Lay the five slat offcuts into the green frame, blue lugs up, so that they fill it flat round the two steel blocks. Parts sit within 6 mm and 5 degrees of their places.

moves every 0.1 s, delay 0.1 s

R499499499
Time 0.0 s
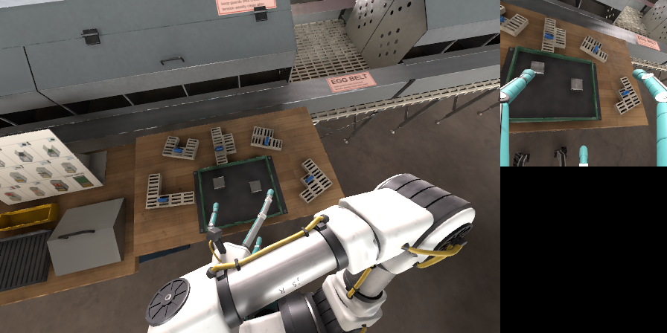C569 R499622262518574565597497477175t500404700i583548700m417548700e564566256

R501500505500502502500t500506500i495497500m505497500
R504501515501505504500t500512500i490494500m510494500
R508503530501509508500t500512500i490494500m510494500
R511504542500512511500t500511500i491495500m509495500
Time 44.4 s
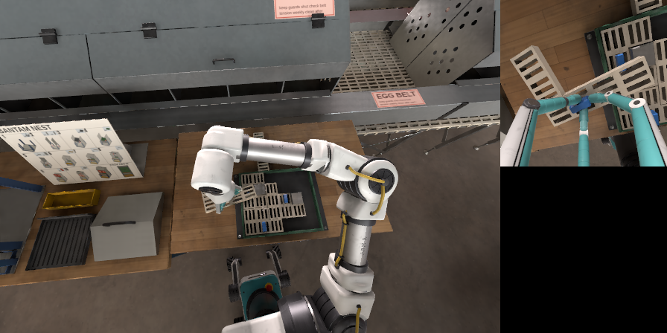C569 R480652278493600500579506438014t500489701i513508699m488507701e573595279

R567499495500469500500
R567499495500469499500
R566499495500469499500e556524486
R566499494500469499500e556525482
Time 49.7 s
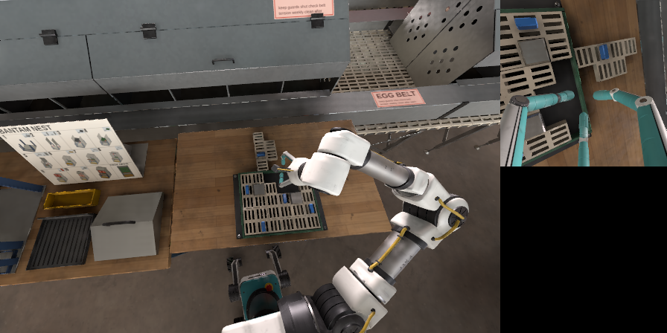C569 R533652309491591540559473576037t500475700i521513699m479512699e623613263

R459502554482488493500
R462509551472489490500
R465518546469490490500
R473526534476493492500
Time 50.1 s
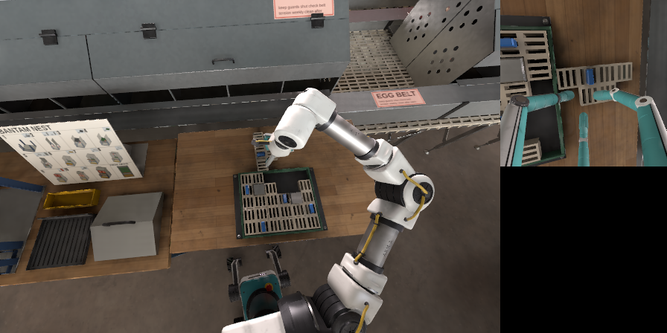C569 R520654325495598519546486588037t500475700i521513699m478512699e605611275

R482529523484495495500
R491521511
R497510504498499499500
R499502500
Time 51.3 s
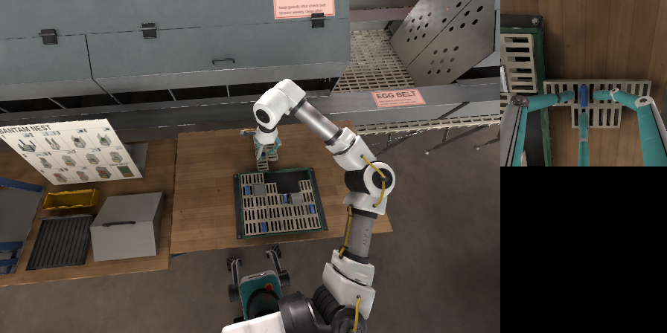C569 R515668332500600500540500591037t500475700i521513699m478512699e588617285

R499506498
hold
hold
hold
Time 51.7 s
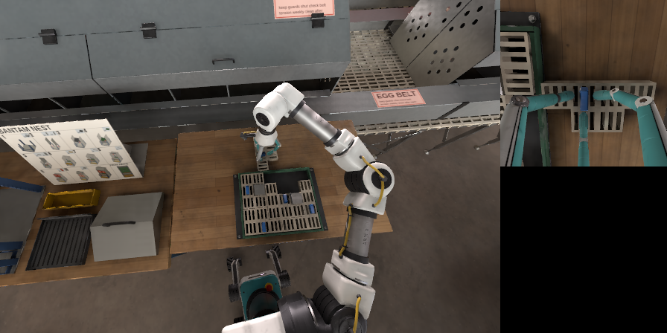C569 R515671331500600500540500591037t500475700i521513699m478512699e588618285

hold
Rt500505501i496497502m506496501
hold
Rt500506501i494497501m507496500
Rt500508499i492495499
Rt500509499i492495499
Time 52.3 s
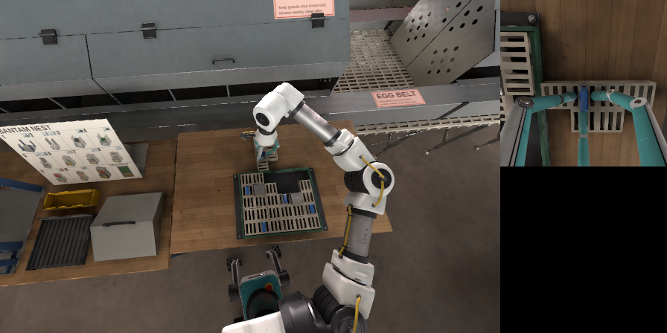C569 R515671331500600500540500591026t500480701i517510701m484509700e588618285

Rt500508499i493496499m502499500
Rt500507499i491495498m502499499
Rt500509498i490494497m504499499
Rt500511497i489492496m505498498
Rt500512496i490491496m506497498
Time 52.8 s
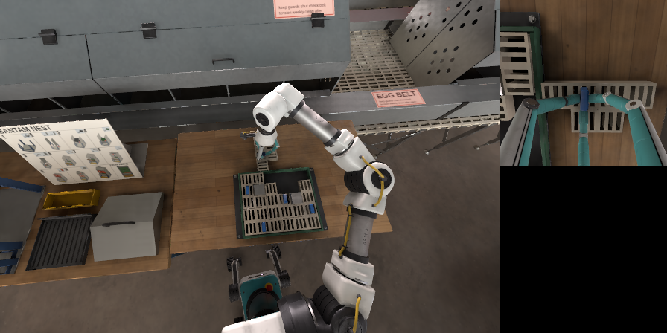C569 R515671331500600500540500591016t500488701i511508701m485509700e588618285

Rt500512496i491490496m507496498
Ri492488496m507494497
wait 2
R500495499
R500490499
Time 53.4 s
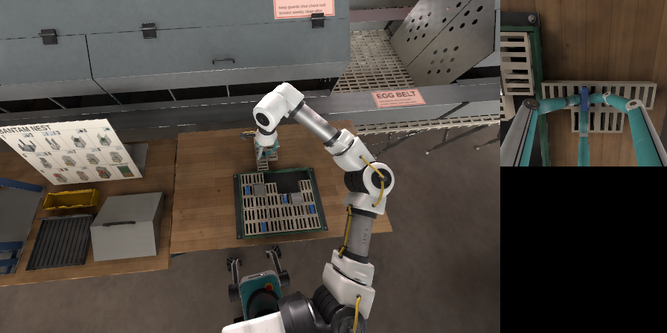C569 R515671331500600500540500591015t500489700i512508701m486508700e588618285

R499482499
R499476498e495488498
R499473498
R500474498
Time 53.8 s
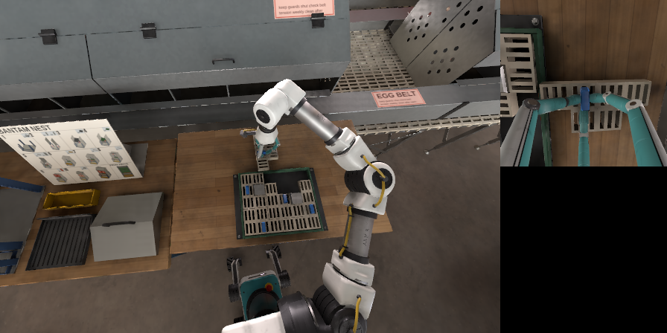C569 R515667331500600500540500591015t500490700i512508701m486509700e587616284

R499481499
R499490499501500500500
hold
hold
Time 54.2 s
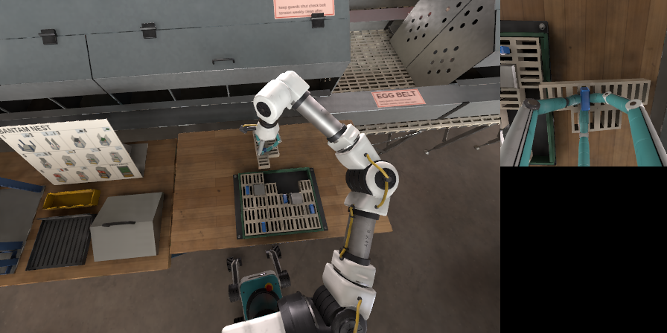C569 R515660331500600500540500591015t500490700i512508702m486509700e586613284

hold
hold
R502488495501505500500e501491497
R504478491501511500500e504484493
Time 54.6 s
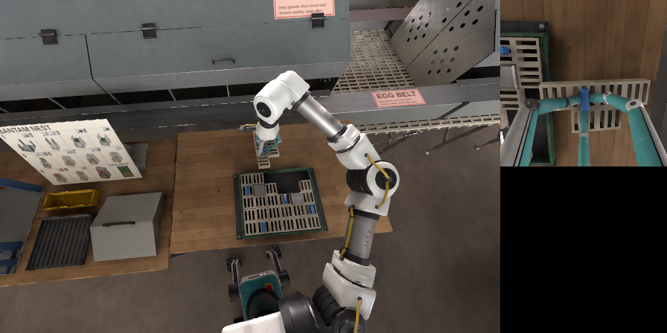C569 R515660331500600500541500591015t500490700i512508702m486509700e586613283

R508474483504521499500e512479488
R511478477507530498500
R513488473508536497500
R514493472508540497500
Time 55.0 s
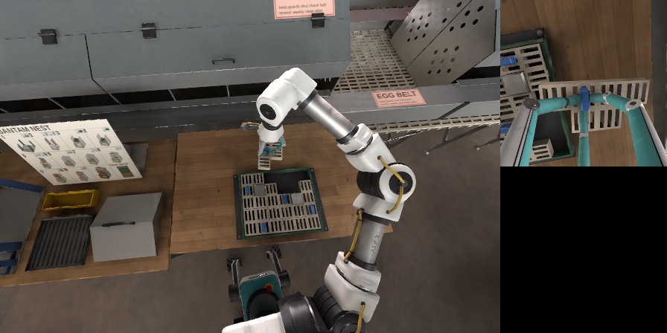C569 R518653326502600505562495578015t500490700i512508702m486509700e590606280

R514497472505541498500
R515498473503542499500
R515498474501543499500e512495492
R515498474500543499500e512495492
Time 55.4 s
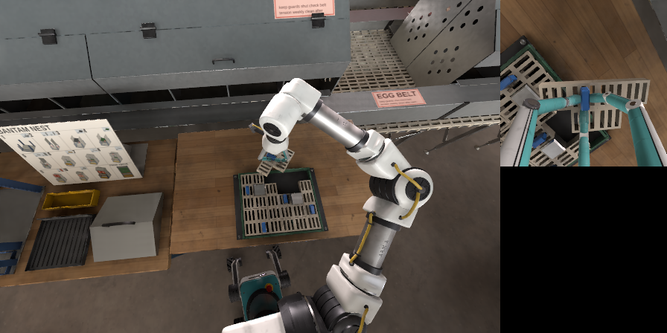C569 R524653317508599509593489536015t500490700i512508702m486509700e597603275

R515498475500543499500e513496492
R515499475500543500500e515499492
R515503476500542500500e514501493
R514507477500540500500e516505494
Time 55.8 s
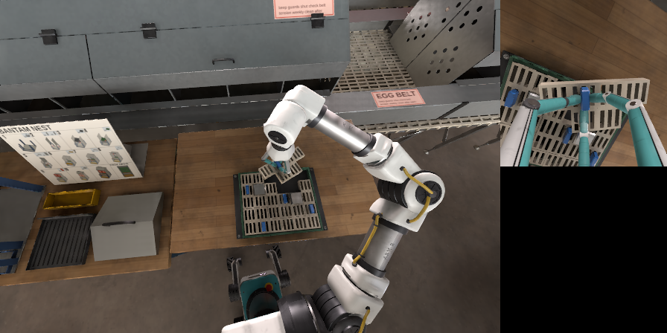C569 R529653310511599504599489493015t500490700i512508702m486509700e600602274

R511516482500532500500e513507496
R508521487499523500500
R504518492
hold
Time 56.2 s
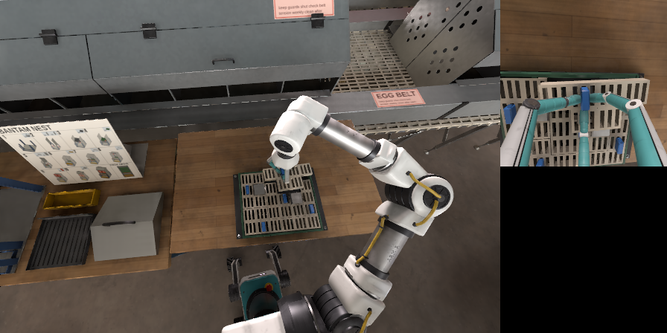C569 R533659304512599500591489459015t500490700i512508702m486509700e605603272

R500502498
hold
hold
hold
R499502499500501499500
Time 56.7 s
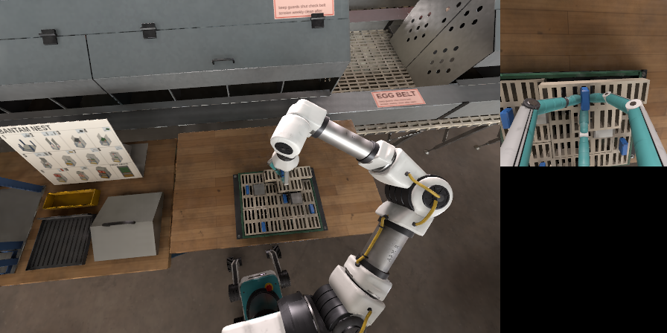C569 R533660304512599499590489457015t500490700i512508702m486509700e606604271

R499506500500501498500
R499510500
R499512499
R499513498
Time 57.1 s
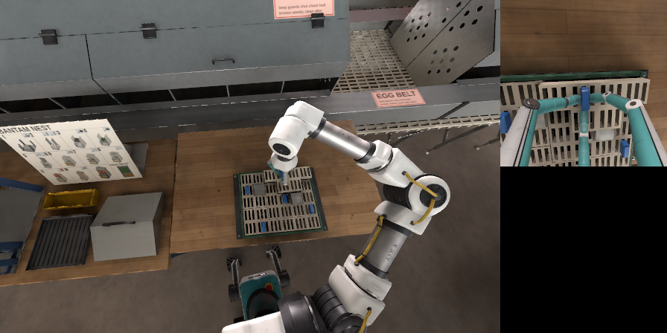C569 R533663304513599499589488457015t500490700i512508702m486509700e605605272

R499514498
R499513499
R499511499
R499507499
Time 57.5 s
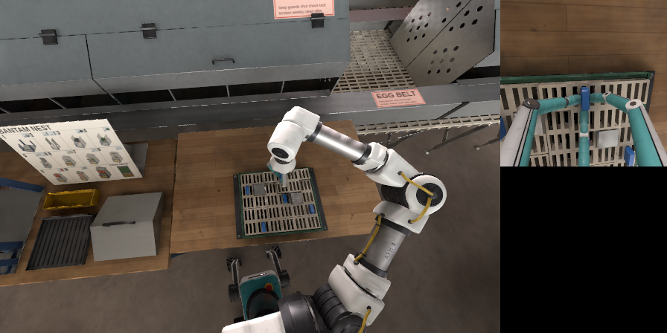C569 R533668304513599499589488457015t500490700i512508702m486509700e606607273

hold
hold
hold
Rt500495499i506504500m493504500
Rt500496498i505503499m494503499
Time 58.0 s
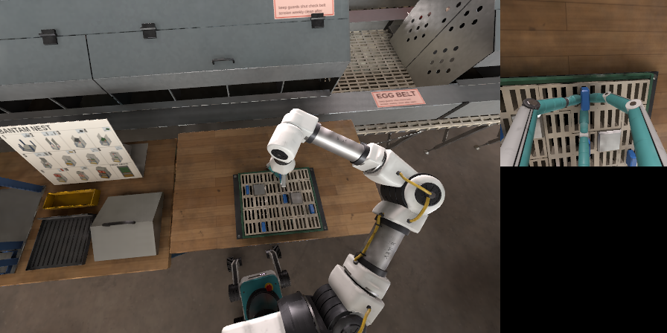C569 R533670304513599499589488457015t500490700i512508702m486509700e606608273

hold
Rt500494499i506503499m494503500
Rt500491501i507503500m496502501
Rt500490502i505502500
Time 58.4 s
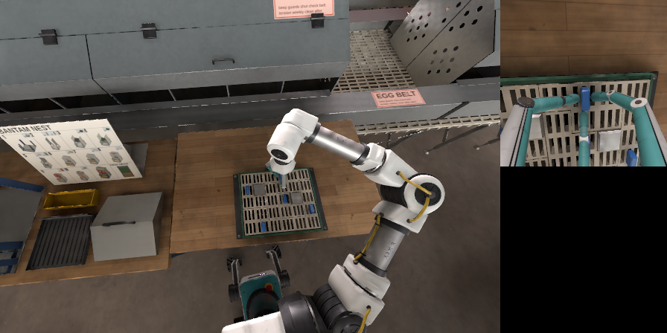C569 R533670304513599499589488457028t500485698i518511700m480512699e606608273

Rt500492501i502501499
hold
hold
hold
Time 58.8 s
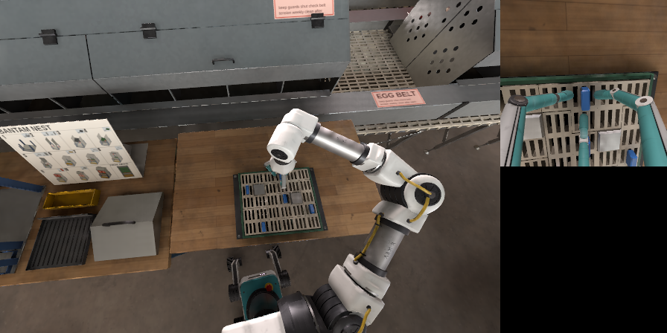C569 R533670304513599499589488457041t500473699i523513700m477514700e606608273

hold
R500487498t500494500i506503500m495503500
R500474498t500489500i510506500m490505500
R502456499501500500500t500485500i514508500m486508500e497484494
R505444499501501501500t500484500i515508500m485508500e497479491
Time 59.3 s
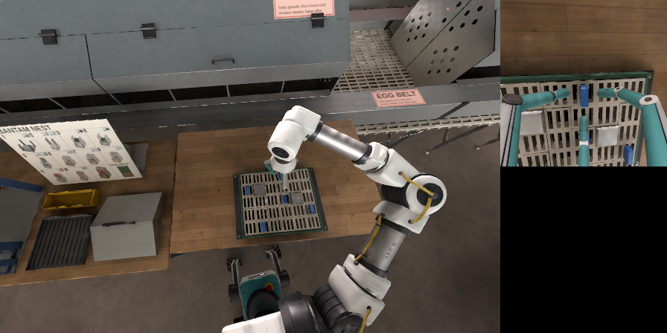C569 R533665304513599499589488457058t500464699i530518700m470517700e606607273

R511437500503500504500t500483500i515509500m485509500
R519435500506500508500t500483500i515509500m485509500
R530441500514499510500t500485500i514508500m486508500
R539452500521499509500
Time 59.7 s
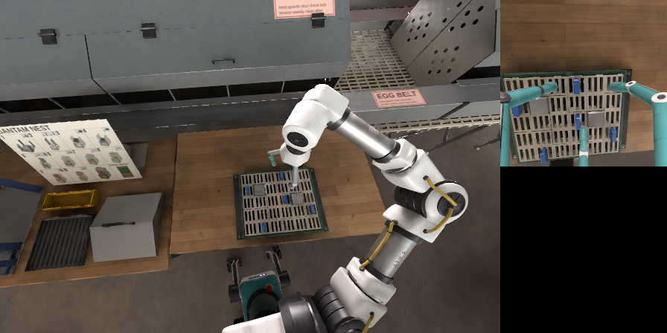C569 R537644304507600503590495456103t500442699i549529700m451529700e608600268

R546469501528499506500
R548485501530499503500
R545495502526500501500
R538499502518500500500
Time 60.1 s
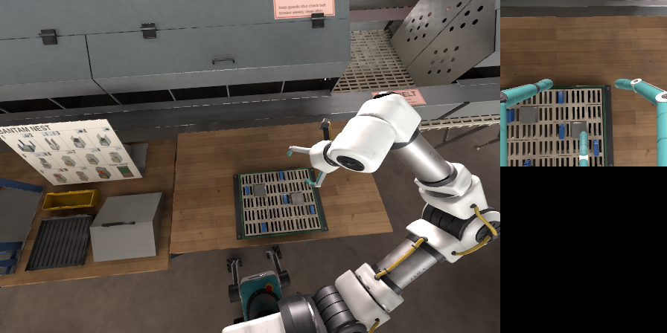C569 R552635307500594533590515459116t500436699i556532700m444532700e624602256

R525499502510500499500
R512499501504500499500
hold
hold
